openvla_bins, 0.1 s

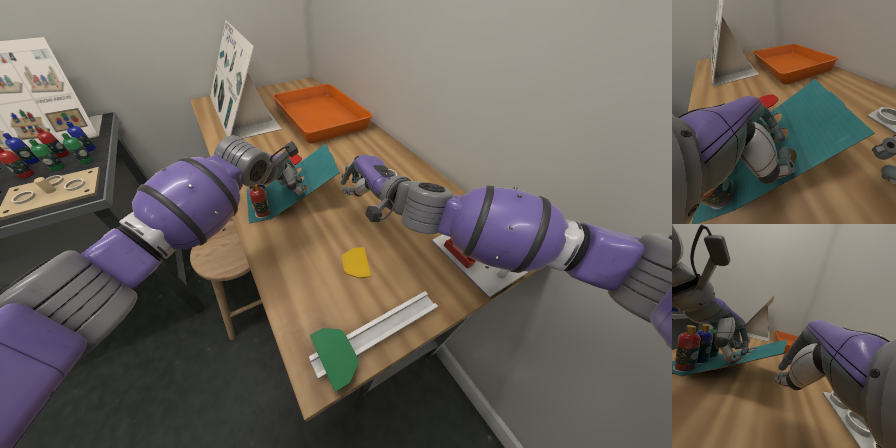R 23 -90 587, -49 20 85, -17 -98 13, 0, tips 15 37 125, 16 58 126, 6 43 74, -10 40 66. L -88 -97 647, 47 48 74, 28 71 -64, 6, tips 17 -32 107, 18 -60 108, 6 -45 63, -10 -43 56. Base. Head -11 48. Camera 1266, 0 -67 -74

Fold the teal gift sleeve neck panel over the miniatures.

119 129 131 128 118 118 1 128 129 128 128 127 128 128 128 128 128 128 128 124 125 123 130 134 123 0 128 128 128 128 128 128 128 128 128 128 128 128 128 128 128 128 128
